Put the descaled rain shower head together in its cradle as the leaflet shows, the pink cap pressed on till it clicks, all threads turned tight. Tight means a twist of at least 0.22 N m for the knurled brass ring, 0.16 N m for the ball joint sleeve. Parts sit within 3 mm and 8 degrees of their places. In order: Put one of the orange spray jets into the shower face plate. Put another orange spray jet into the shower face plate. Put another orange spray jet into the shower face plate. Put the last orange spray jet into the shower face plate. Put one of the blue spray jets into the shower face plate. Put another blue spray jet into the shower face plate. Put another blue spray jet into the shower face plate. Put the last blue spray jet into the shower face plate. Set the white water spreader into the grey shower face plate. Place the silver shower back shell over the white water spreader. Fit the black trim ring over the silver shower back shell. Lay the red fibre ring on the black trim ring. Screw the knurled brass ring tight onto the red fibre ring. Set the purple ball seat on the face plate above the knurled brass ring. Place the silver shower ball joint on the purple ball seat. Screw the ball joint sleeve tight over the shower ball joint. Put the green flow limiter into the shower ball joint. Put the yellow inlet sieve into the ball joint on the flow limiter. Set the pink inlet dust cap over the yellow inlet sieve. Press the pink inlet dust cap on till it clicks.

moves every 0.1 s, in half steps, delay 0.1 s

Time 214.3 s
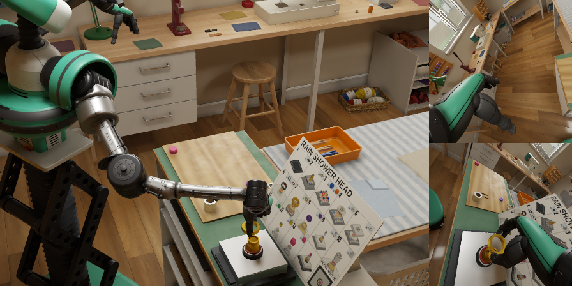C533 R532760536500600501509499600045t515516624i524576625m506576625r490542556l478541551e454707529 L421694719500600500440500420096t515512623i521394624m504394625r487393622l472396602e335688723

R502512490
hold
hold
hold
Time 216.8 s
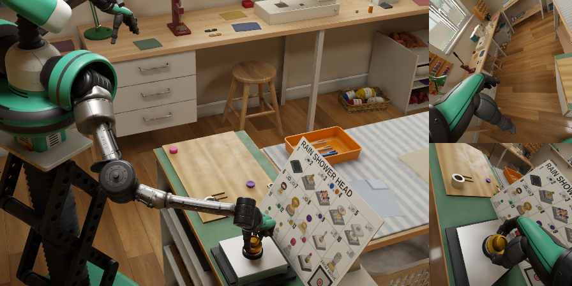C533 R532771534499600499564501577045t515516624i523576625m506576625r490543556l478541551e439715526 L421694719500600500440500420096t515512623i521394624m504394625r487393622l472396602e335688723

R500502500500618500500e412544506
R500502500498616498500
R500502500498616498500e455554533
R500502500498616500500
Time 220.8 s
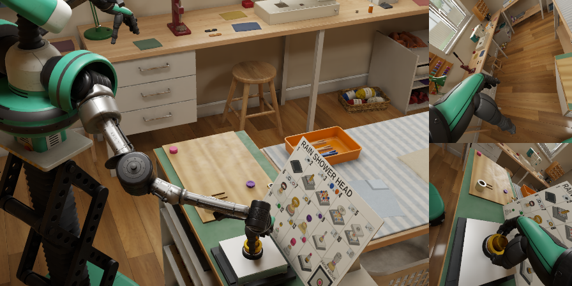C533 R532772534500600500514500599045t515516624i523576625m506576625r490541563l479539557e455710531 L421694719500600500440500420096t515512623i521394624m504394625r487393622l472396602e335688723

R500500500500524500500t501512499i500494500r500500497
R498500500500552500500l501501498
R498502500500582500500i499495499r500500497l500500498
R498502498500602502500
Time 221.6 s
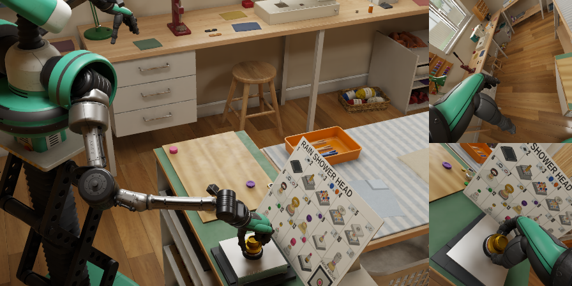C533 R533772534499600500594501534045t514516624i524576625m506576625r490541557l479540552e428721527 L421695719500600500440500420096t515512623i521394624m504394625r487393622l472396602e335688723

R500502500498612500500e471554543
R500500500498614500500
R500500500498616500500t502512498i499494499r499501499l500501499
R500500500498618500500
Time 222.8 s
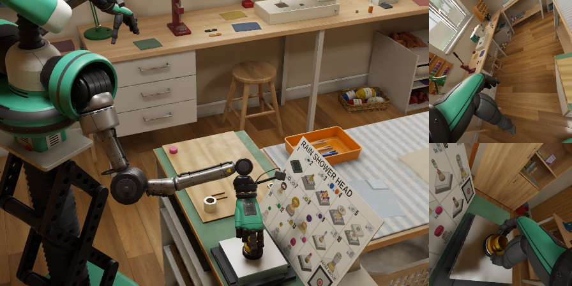C533 R532772533500600500513500401048t514514624i524577625m506578626r490543556l478542551e444738555 L421695719500600500440500420096t515512623i521394624m504394625r487393622l472396602e335688723

R500500500500494500500t500498500i500503500m500502500
R500500500500486500500t500496500i500504500m500504500
R500500500500456500500t500497500i500504500m500504500r500499502l500499501
R500500500502418500500t501499500r500500504l500498504e439494445
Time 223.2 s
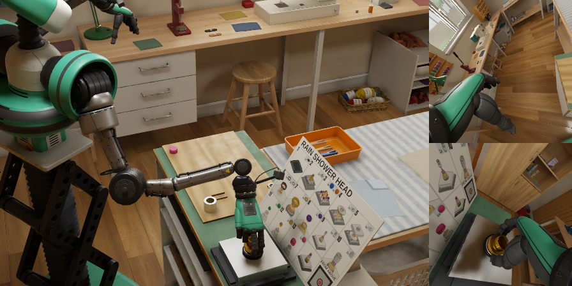C533 R533772533500600500526500403055t514511624i524581625m506581626r490542556l478541551e441738553 L421695719500600500440500420096t515512623i521394624m504394625r487393622l472396602e335688723

R498500500502394500500r500499503l500499503
R498498500502388500500r500498506l501499505
R498498500502388500500r500499505
R500498500502388498500l500500503e454450429
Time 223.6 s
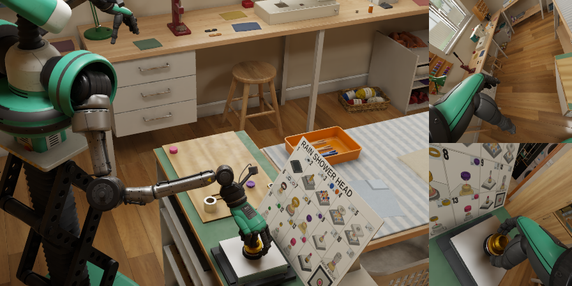C533 R533772533499600500584501446056t515511624i524582625m506583626r490540563l478539557e428734540 L421694719500600500440500420096t515512623i521394624m504394625r487393622l472396602e335688723

R500500500502388498500r500500502l500500502
R500498500502388498500r500500502
R500498500504388498500l501500501
R500498498504388498500r500500501l501500501
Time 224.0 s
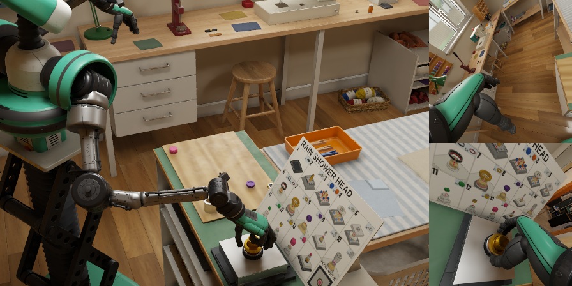C533 R532772534499600499598501520056t515511624i524582625m506583626r490541565l478540559e426722528 L421694719500600500440500420096t515512623i521394624m504394625r487393622l472396602e335688723

R500498500504388498500
R500498500502386498500
R502498502502386500500
R500498500502390500500t500502500i500498500m500498500
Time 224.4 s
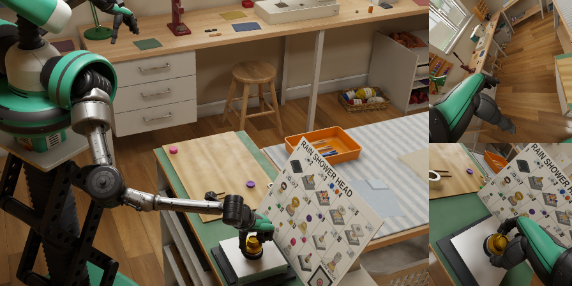C533 R532773534500600499555501583056t515511624i524582625m506583626r490541566l479539559e441715527 L421694719500600500440500420096t515512623i521394624m504394625r487393622l472396602e335688723

R500496500502412500500t500505500i500495500m500494500
R500498500502442500500t500505500i500495500
R500498500500472500500t499500500i500495500m500494500
Rt500499500i500495500m500494500
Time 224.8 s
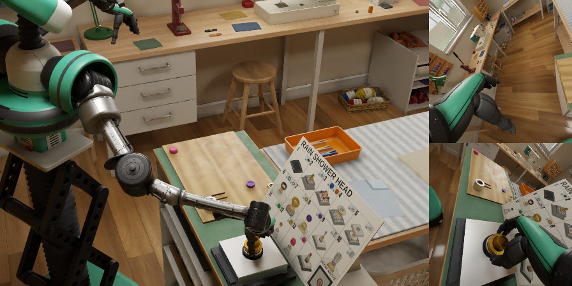C533 R533772534500600500513500599048t515514624i524577626m506577626r490541566l479539559e455710531 L422695719500600500440500420096t515512623i521394624m504394625r487393622l472396602e335688723

Ri500495500m500497500
Rt500504500i500498500m500498499
R498500498t500509499i499497499m500497498r500500498l500500499
R498500498500508500500t501513499i499495499m500494498r500500497l501500497
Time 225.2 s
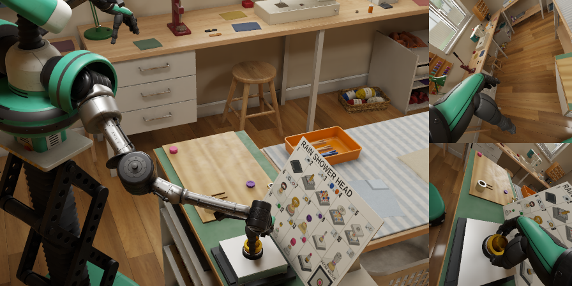C533 R533772534500600500513500599046t515514624i524575626m506575626r490541566l479539559e455710531 L421695719500600500440500420096t515512623i521394624m504394625r487393622l472396602e335688723

R498500498500534500500
R498500498500564500500t501512499i499493499m500493498r500500497l501501497
R498500498498592500500r500500497
R498500498498610500500l500500498
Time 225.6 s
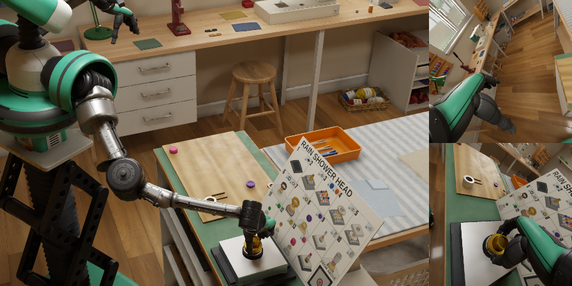C533 R533772534500600500549501587045t514515624i524575625m506575625r490541562l479540555e443715528 L421695719500600500440500420096t515512623i521394624m504394625r487393622l472396602e335688723

R498500498500618500500t502512499r500500497l500500498
R498500500500616500500e414540506
R498500500500614500500r500501497l500501498e437548524
R500500500498614500500
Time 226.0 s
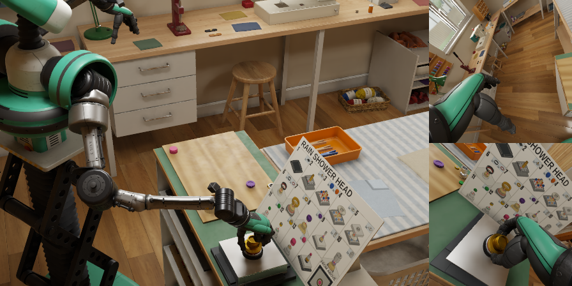C533 R533772534499600500596501526045t514516625i524575625m506576625r490541559l478541553e427723529 L421694719500600500440500420096t515512623i521394624m504394625r487393622l472396602e335688723

R500500500498616500500
R500500500498618500500r500501498l500501499
R500500500498618500500
R500500500496618500500
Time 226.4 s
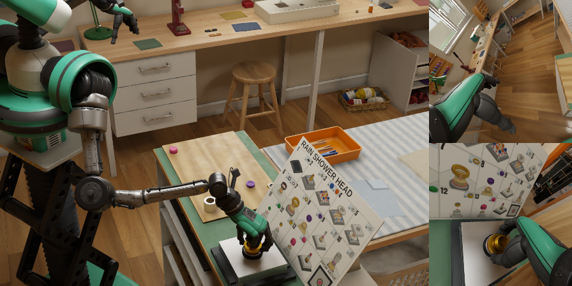C533 R533772533500600501586501449045t515515625i524575625m506575625r490542556l478542551e427733539 L421694719500600500440500420096t515512623i521394624m504394625r487393622l472396602e335688723

R500500500496618500500
R502498502498614502500
R502498502498598502500
R500498502498574502500t501508499i500495499m500495499r500501500
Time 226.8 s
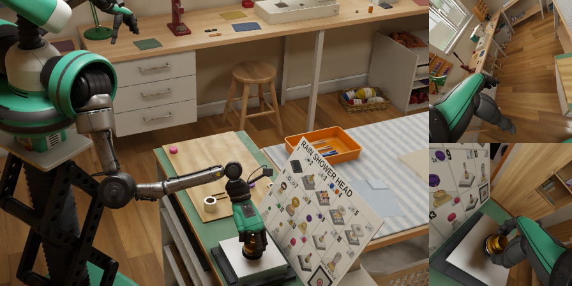C533 R532772533500600501528501404045t514515625i524575625m506575625r490542556l478542551e441738553 L421695719500600500440500420096t515512623i521394624m504394625r487393622l472396602e335688723

R500498500498540502500t501502500i500499500m500499500r500501500
Rt501500500i500501500m500501500r500499500
Rt501499500i500502500m500501500r500499500
R500498500500498500500t501498500i500502500m500502500
